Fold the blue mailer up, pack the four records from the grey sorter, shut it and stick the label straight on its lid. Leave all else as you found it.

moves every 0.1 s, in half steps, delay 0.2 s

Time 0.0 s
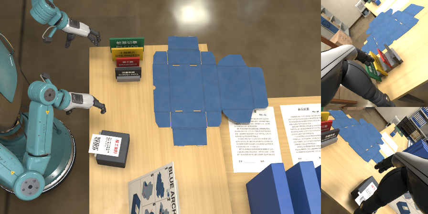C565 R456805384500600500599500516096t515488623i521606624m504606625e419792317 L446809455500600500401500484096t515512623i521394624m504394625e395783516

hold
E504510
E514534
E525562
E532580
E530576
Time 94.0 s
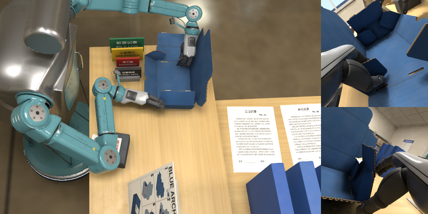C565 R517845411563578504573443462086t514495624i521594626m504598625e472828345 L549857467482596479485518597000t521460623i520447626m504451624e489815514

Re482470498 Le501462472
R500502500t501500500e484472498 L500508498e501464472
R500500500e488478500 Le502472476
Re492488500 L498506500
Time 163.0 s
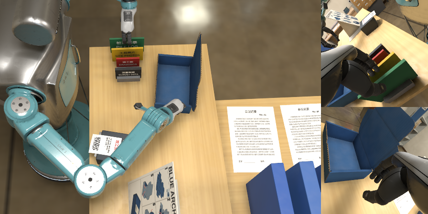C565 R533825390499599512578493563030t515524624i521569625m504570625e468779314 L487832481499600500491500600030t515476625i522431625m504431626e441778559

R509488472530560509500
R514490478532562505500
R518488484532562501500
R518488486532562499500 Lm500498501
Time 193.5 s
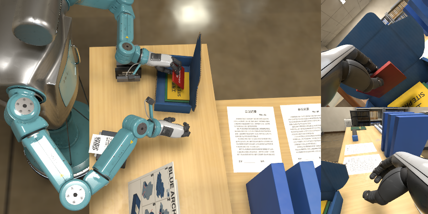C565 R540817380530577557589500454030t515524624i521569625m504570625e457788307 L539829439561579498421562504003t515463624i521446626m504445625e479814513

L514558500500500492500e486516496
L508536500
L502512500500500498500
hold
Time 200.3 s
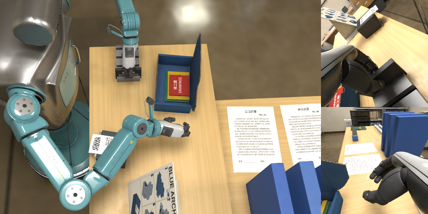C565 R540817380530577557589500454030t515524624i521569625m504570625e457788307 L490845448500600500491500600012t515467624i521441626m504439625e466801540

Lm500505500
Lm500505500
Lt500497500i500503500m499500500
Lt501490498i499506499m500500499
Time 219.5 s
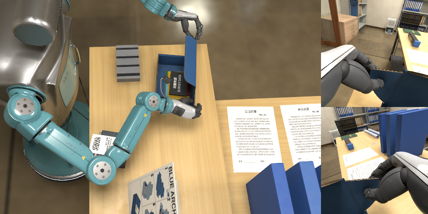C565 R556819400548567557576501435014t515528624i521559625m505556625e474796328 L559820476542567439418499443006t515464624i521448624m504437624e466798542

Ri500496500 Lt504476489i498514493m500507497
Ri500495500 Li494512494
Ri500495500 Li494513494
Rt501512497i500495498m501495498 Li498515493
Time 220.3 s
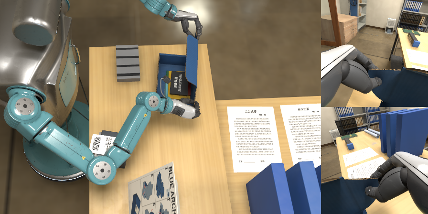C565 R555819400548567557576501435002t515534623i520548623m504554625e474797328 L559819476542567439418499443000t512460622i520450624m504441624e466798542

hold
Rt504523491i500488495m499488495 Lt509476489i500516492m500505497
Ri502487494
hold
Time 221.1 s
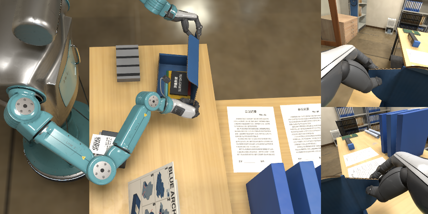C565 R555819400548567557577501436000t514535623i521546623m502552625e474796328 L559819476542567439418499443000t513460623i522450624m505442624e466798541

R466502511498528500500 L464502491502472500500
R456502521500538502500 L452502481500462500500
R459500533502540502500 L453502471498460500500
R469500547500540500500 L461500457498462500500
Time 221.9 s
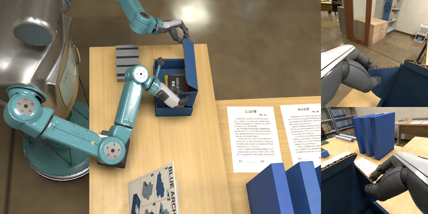C565 R546819407567567531543500410000t519537623i522552625m503546623e479802347 L548820469564567463449500414000t514458622i522448625m505442623e472808530

R467520531502504486500t497521491 L467520475500494486500t504480491i496522490
R460528519502492482500t497520492i500481491m500494496 L460528487500506482500
R460532515500486482500e472544487 L462534491500512482500
R474526515500488488500t498519492i501482492m500493496e476538490 L476528490500512488500
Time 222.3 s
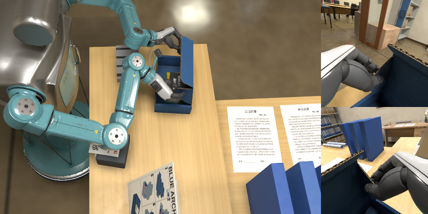C565 R542821413576562521529496404000t518538623i519553625m505550624e480804359 L543821464574561472462503407000t519459623i522444626m505447622e476814518

R488516516502490496500 Lt501480491
hold
R498506512t497518492i502477489 L500508488
hold
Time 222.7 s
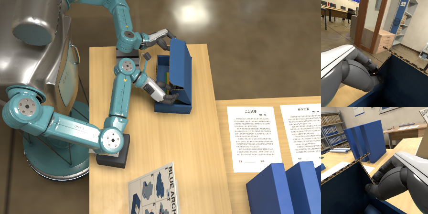C565 R538824413580555523532493406000t518538623i517554625m503549624e477810357 L539824464578555470460507409000t519459623i522444627m505447622e470817522

R496510510502492500500i502480491 L496512488500508502500
R492520508500486492500e482524482 L488524488500510496500t500481491
R486532506500480488500t494518492i499480491m501495498e467538473 L480536488500512490500
R484538506500480486500e459544473 L478542486502512488500e464522511
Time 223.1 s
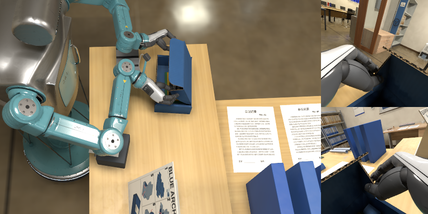C565 R537825413580555524533493406000t519538623i520554625m504549623e476810357 L539825464579554469459508409000t519459623i522443627m505447622e470817522

R486538506498482486500e462538477 L482544488502512488500e460524509
R488536506498484488500e468532481 L486542492502512490500e464518513
R492530504498486492500e474522481 L490538496502514494500t499482492e474504519
R496522500498486496500e478516476 L494528500502514498500
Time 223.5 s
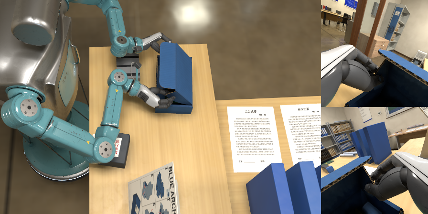C565 R533830411584546529539487409000t518538623i521554625m504549624e469818352 L534830464583545467457514411000t519459623i522443627m505447622e463820525

R498514498498486500500e482510476 L498520504502512502500
R500508502
hold
hold
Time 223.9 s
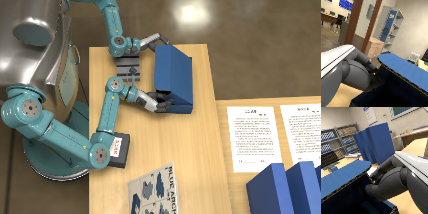C565 R532833410584543534544484412000t517537623i521552625m504549624e464822347 L533833466583542463453516413000t519460623i522444627m505447622e459820529

Rt497512496i499488495m500497499 Lt498481492i497524489
Rt499502499i500498499m500500499
Rt500499500i500501500m500501500
Rt500499500i499501500m500502500
Rt500499500i500502500m500503501
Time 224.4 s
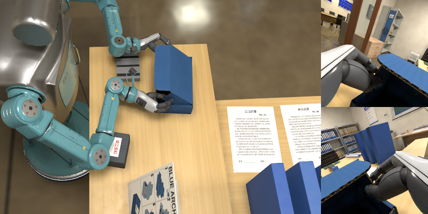C565 R532833410584543534544484412000t517536623i522553625m504549624e464822347 L533833466583542463453516413000t518460623i522444627m505447622e459820529

Rt499498499m500503500
Rt499492500i500509499m500511500
Rt498486501i500517499m500517500
Rt499482501i500523499m500521501
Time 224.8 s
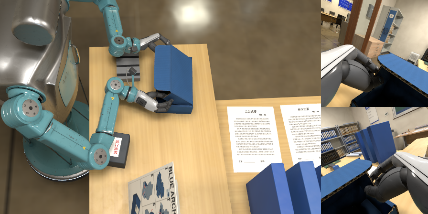C565 R532834410583543535545484412005t517534623i522556625m504552624e464822347 L533833466583542463453516413000t518460623i522444626m505447622e459820529

Rt499483501i499520500m500517501 Lt497480491i497524488
Rt500490501i499509501m500512501 L500510496
Rt500497500i500501501 Li497523489
Rt500501500
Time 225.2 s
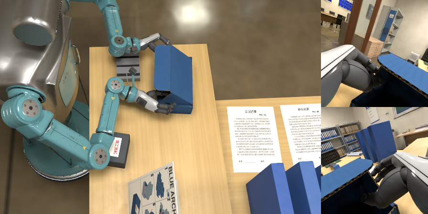C565 R532834411583544536546484413048t515515624i521580625m504575625e464822347 L533833466583542463453516413000t518461623i522445626m505447622e459820529

hold
Rm500501500
hold
R494500500
R474500499e480518498
R458498497500498502500e464528495
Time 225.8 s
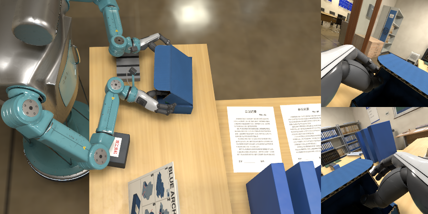C565 R532834411583544536546484413050t515514624i521579625m504579625e464822347 L533833466583542463453516413000t518461623i522445626m505447622e459820529

R454496491496496506500e460528487 Lt496480491
R466492483490488516500e471510473
R485490474483474530500e495482448
R503486466475464543500e517454434
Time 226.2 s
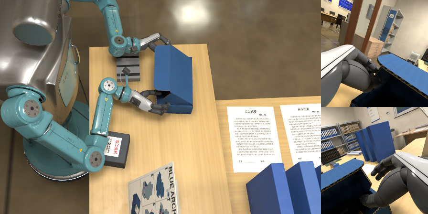C565 R525833410581546537548484414050t515514624i521579625m504579625e458826345 L533833466583542463453516413000t518461623i522445626m505447622e459820529

R509484462471460549500e527440433
R509482464471460549500e531432441
R509480466473458549500e535422449
R513470474471456545500e541416461
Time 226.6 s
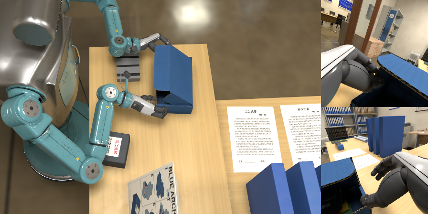C565 R523832404556571542570487429050t515514624i521579625m504579625e460819333 L533833466583542463453516413000t517461623i522445626m505447622e459820529

R520452488469452539500e550414483
R526434501469446533500
R528422509469444529500
R526422521468446525500 Lt496480492
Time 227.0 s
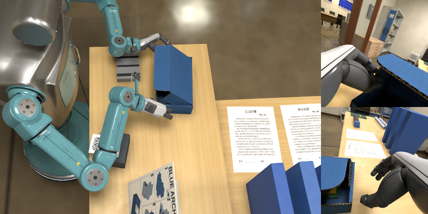C565 R524826398518592536590499456050t515514624i521579625m504579625e469802326 L533834466583542463453516413000t517461623i522445626m505447622e459820529

R523432550470452521500
R516450578474462515500
R504474598480478504500e546456597
R498494608486492496500e534454593
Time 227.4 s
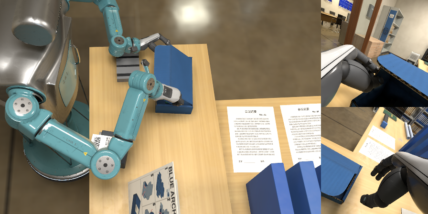C565 R528811403491598515599511492050t515514624i521579625m504579625e480786334 L533833466583542463453516413000t517461623i522445626m505447622e459820529

R496506608490500494500e526460594
R498514594492500496500e516478586
R503530564
R509540536498500498500
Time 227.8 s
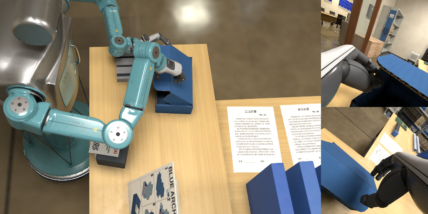C565 R528807424489599502599511500050t515514624i521579625m504579625e488776355 L533834466583542463453516413000t517461624i522445626m505447622e459820529

R508546518500500498500 Lt495480491i497524488
R508538510 Li497523489
R504522504
hold
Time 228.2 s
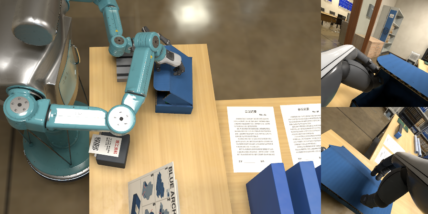C565 R529815433490599500599510500050t515514624i521579625m504579625e489778364 L533834466583542463453516413000t517461624i522445626m505447622e459820529

hold
Lt497483494i498520491
Lt498493498i499509497
Rt501501500 Lt500501500i499500500
Li499499500m500499500
R502502500 Lt500501499i500498499m500497500
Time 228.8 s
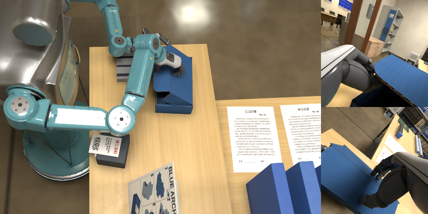C565 R530817434490600500600510500051t515514624i521579625m504579625e489780364 L533834466583542463453516413001t516462624i523445626m505447622e459820529

Rt501502500 Lt499502499i500499499m500496500
Lt499505500i500496499m500495501
Lt499511501i499487499m500488502
Lt499516501i499481498m500483502
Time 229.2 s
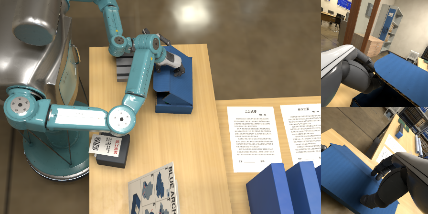C565 R530818434490600500600510500051t515513624i521579625m504579625e489780364 L533835465582543462451516414005t516463623i522441626m505445622e459820530

Li499485499m500486502
Li500494500
Li500501501
Rt501503500
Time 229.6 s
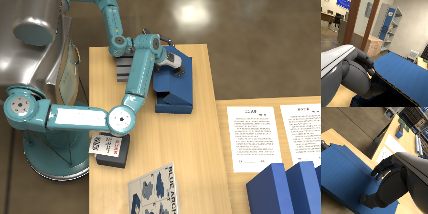C565 R530818434490600500600510500051t515514624i521579625m504579625e489780364 L533835465581544461451516414036t515478624i521425624m504429624e459820530

hold
Lm500499500
L484500502
L464498503
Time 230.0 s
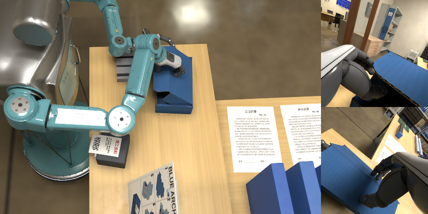C565 R530818434490600500600510500050t515514624i521579625m504579625e489780364 L533835465581544461451516414040t515481624i521425625m504426625e459820530

Rt500503500 L454496507502504504500
L456494511506508510500
L474494521516520524500
L495490532525532536500e505418568
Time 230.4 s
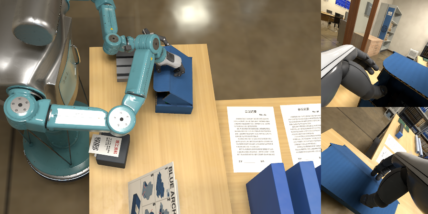C565 R530818434490600500600510500050t515515625i521579625m504579625e489780364 L526834466580546460449515415040t515481624i521426625m504426625e456820532

Rt500502500 L505486538531540543500e509394572
L505486538533540547500e505394562
L509486536533542547500
Rt500501500 L513488534531544545500
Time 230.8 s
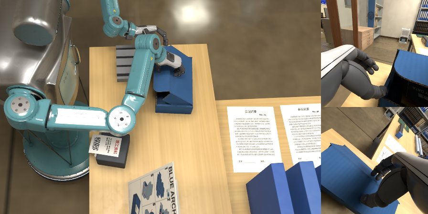C565 R530818434490600500600510500049t515515625i521579625m504579625e489780364 L523833472555571456428513432040t515481624i521426625m504426625e456806544

L531486531533550533500
L551482525532556519500
L564480521530560509500
Rt500500499 L572478519528564505500
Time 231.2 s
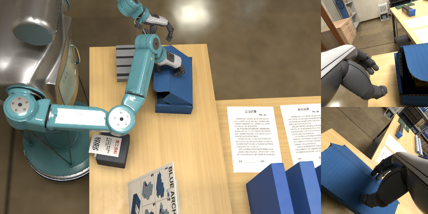C565 R530818434490600500600510500049t515515625i521579625m504579625e488780364 L527831479518591463407503462040t515481624i521426625m504426625e457789551

L574478519528564501500
L572480515528566499500
L568486505528566497500
L564492493526566493500
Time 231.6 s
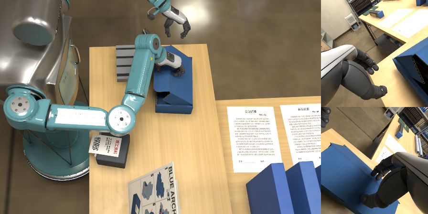C565 R530818434490600500600510500050t515515624i521579625m504579625e488780364 L541826484501598479400503507040t515481624i521426625m504426625e463785549

L558500477522566490500
Rt500500501 L553506463520566486500
L549510453518566484500
L549512451516568482500
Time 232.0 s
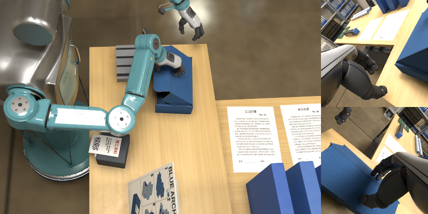C565 R530818434490600500600510500050t515515624i521579625m504579625e488780364 L554825482500600496415502553040t515481624i521426625m504426625e474785540

L547514451514568482500
L547514449514566482500
L533526441514562484500
L517538432510556484500
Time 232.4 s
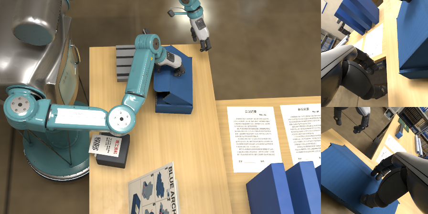C565 R530818434490600500600510500050t515515625i521579625m504579625e488780364 L565828472512599503450503587040t515481624i521426625m504426625e485787527

L499550430506544486500e519516450
L485556434504532490500
L479552448502520494500
L475546462500510496500
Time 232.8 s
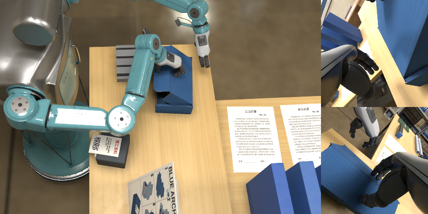C565 R530818434490600500600510500050t515514625i521579625m504579625e488780364 L568836459523597503485500599040t515481624i521426625m504426625e492789513

L476540478500504498500
L478536488
L486522494
Rt500499500 L494510498
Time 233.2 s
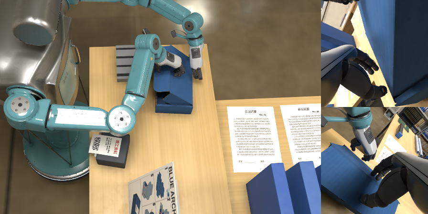C565 R530818434490600500600510500050t515515625i521579625m504579625e488780364 L563845451525597502492500600040t515481624i521426625m504426625e491794510

Li501500500
Lt501500500
hold
R498504498500500494500
R490516498500500478500 Lt502500501
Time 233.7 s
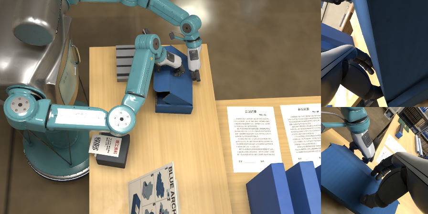C565 R530818434490600500600510500050t515514625i521579625m504579625e488780364 L562847451525597502492500600040t514481624i521426625m504426625e490796511

R486526498499500464500
R486534498499500454500t499501500
R492536498499500454500 Lt502499500
R500536500499500460500e496522492
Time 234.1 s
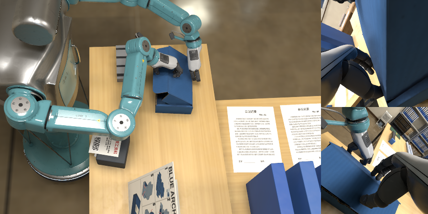C565 R529821434508600500600492500051t516513625i521579625m504579625e488782362 L562847451525597502492500600041t514481625i521426625m504426625e490796511

R510534500499500470500t499502499
R518532500
R518530498500500490500
R506532498500500480500t499504500
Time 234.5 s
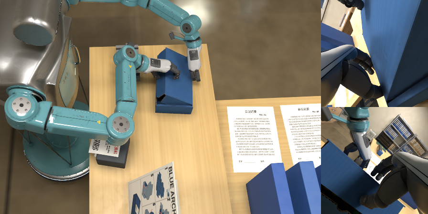C565 R530827434533595500595467500052t515512624i521579625m504579625e487787360 L562847451525597502492500600040t515481625i521426625m504426625e491796511

R492534498499500470500 Lt503499500
R486534498499500468500t499505501
R488528500501500472500
R494518500e496510506
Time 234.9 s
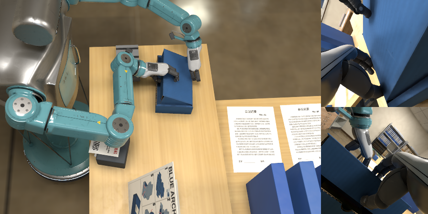C565 R530833434546589500589454500052t514513624i521580625m504580626e486792360 L562847451525597502492500600040t515481625i521426625m504426625e491796511

Rt500504500 Lt502499499
Rt501504500
Ri499499500 Li500501500
Rt501503500 Lt502500500
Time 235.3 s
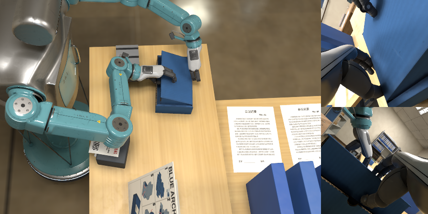C565 R529835434554584501584446500051t514514625i521580626m504580626e485794361 L562847451525597502492500600039t515480624i521425625m504426625e491796511

R492496502498500504500m501498500
R480492502498500510500t501503500
R470494505500500512500i500498500m501498499 Lt502501501
R466500503500500512500m500497499
R470512503500500510500i500497500 Lt500500501
